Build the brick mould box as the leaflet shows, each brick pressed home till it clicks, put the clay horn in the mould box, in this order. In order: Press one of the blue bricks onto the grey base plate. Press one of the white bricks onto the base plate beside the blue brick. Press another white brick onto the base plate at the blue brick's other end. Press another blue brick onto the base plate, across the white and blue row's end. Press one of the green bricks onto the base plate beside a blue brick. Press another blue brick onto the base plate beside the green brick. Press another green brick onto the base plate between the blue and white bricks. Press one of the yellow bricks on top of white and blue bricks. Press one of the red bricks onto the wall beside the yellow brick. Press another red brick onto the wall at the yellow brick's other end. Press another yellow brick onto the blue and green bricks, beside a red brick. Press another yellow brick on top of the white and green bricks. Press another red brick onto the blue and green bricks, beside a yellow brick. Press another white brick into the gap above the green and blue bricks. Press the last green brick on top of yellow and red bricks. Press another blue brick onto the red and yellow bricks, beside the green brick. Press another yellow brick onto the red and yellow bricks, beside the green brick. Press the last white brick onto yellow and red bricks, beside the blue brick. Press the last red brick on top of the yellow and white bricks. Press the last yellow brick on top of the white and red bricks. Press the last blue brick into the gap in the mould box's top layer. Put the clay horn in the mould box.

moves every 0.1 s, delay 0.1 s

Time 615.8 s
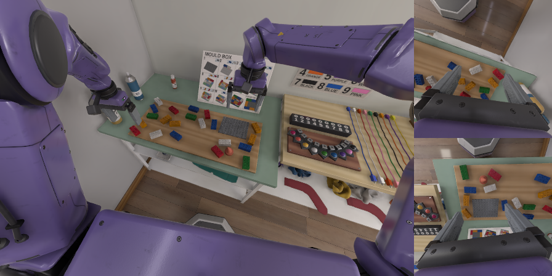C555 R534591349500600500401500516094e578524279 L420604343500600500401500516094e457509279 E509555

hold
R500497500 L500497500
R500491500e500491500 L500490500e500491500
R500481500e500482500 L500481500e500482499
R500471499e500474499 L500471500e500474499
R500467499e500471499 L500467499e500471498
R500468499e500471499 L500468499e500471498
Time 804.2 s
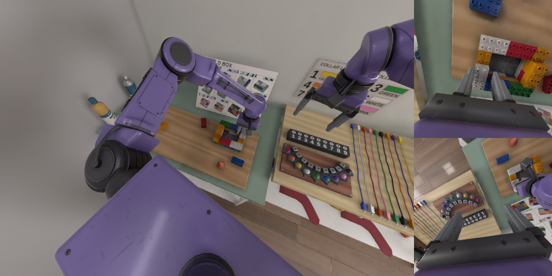C559 R587590320500600500421500562094e591523237 L548654349500600501407500536041e478553341 E538559

L441495532499488500500e448492507
L438501534499488500500e448498506
L438503534500488500500e449500503
L438503534500488501500e449502501
L438504533500488501500e452505499
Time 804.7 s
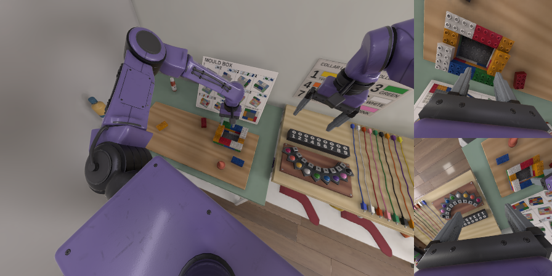C559 R587590320500600500421500562094e591523237 L526651362501600500402501520052e458550344 E538559

L438505533500488501500e453507497
L441513531500487501500e459510496
L447522529500486500500
L459529522500487500500
L473531515500489500500
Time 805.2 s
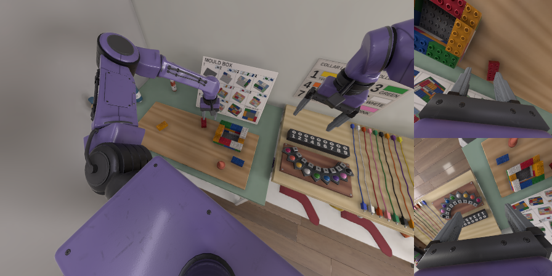C559 R587590320500600500421500562094e591523237 L502654375500600500400500503052e440553343 E538559

L486525508501492501500
hold
hold
L500502500
hold
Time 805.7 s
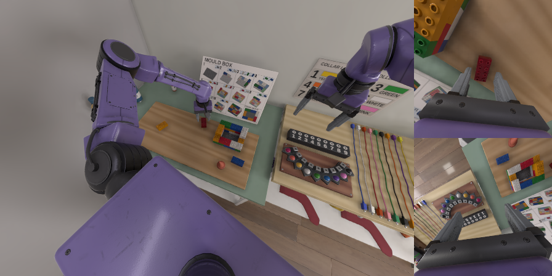C559 R587589320500600500421500562094e591523236 L495663378500600500400500492052e439556344 E538559

hold
L501508499500502500500
L501516499500503500500
L501520499
L501519500500502500500
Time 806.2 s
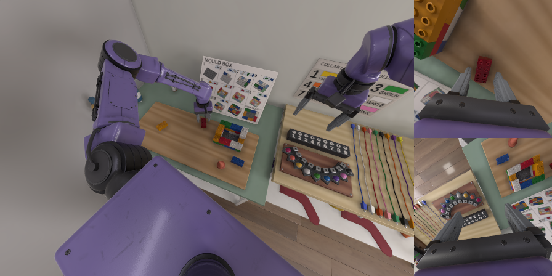C559 R587589320500600500421500562094e591523237 L496665378500600500400500494052e440557344 E538559

L500515500e502510502
L500510500e502508502
hold
hold
hold
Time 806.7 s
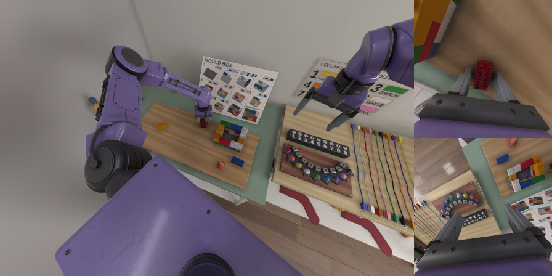C559 R587590320500600500421500562094e591523237 L496671378499600500400499495052e442560345 E538559

L500500500500500499460
L500500500500500499460
L500500500500500500460
L500500499500500500490
L500499499500500500490
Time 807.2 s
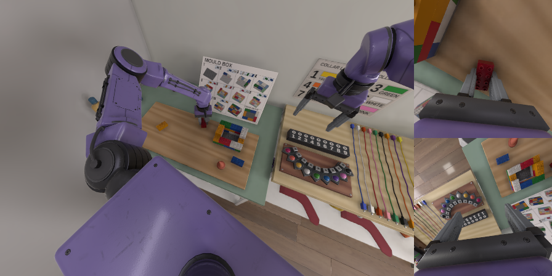C559 R587590320500600500421500562094e591523237 L496671378500600500400500495031e442561345 E538559

L500496499500500500490
L500489500
L501477499500502500500
L504465497500505500500
L513455489500508500500e489480493
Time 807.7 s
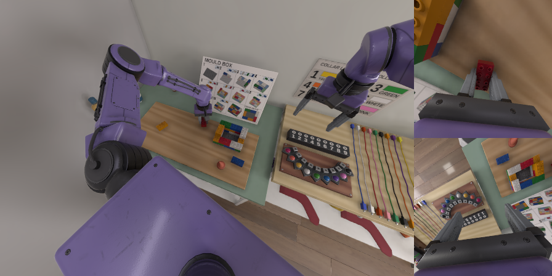C559 R587590320500600500421500562094e591523237 L496667378500600500400500496031e441559345 E538559

L524451480500511500500e496478494
L536459470500512501500e508481497
L545470462500512501500
L551482457499512501500
L554488455499511500500
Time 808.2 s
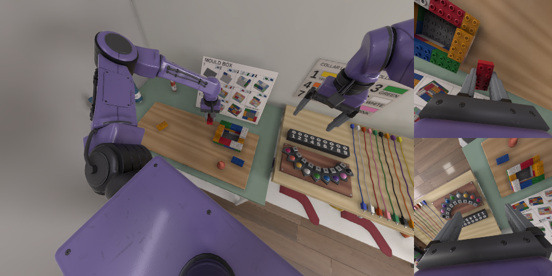C559 R587590320500600500421500562094e591523237 L507651369500600501401500511031e441551343 E538559

L555491454499511500500e543488500
L555492454500510499500e545492499
L555493453500511499500e546494497
L554494454500510499500e548495495
L553499455500511500500e549500494
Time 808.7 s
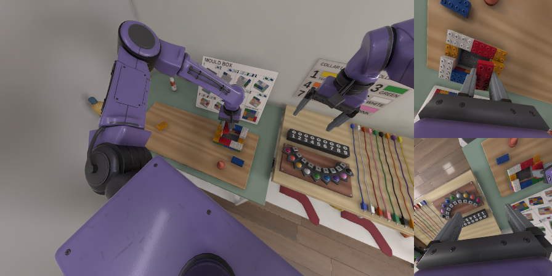C559 R587590320500600500421500562094e591523237 L529648351500600501403500525031e458546343 E538559

L549506459499510500500
L537513469499510500500
L524518480500508499500
L511515490500506499500
hold
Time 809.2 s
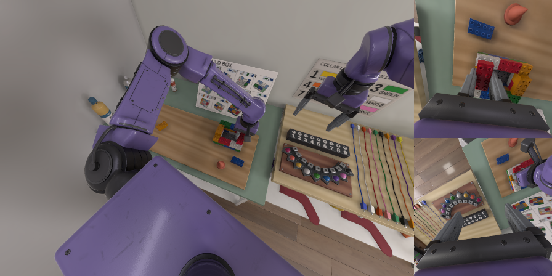C559 R587590320500600500421500562094e591523237 L544651338499600500407499537031e475548341 E538559

hold
hold
hold
L500507500
L501513500
L501516500
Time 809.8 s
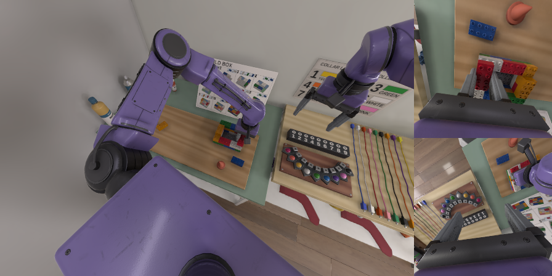C559 R587590320500600500421500562094e591523237 L545653337500600500408500539031e476549341 E538559

L501516501
L500513501
L500510501
hold
hold
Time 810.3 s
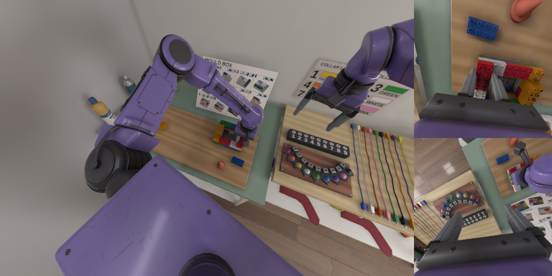C559 R587590320500600500421500562094e591523237 L545659337500600500408500539031e479552341 E538559

L500502500
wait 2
L500509500e500508502
L500516500
L500519500
L500520500
hold
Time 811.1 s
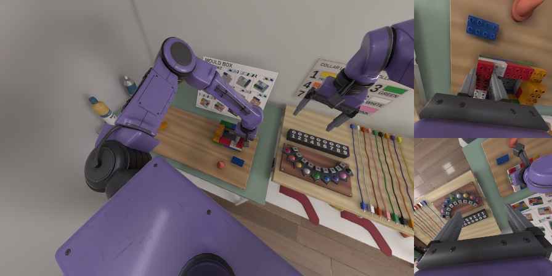C559 R587589320500600500421500562094e592523237 L546660338500600501408500539031e480554342 E538559

L500518500
L499510500
L499503500
L499501500
hold
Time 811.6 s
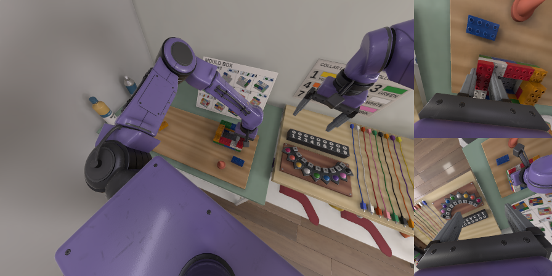C559 R587590320500600500421500562094e592523237 L546660338500600501408500539031e480553342 E538559

hold
hold
hold
hold
L500501500499500500510
hold
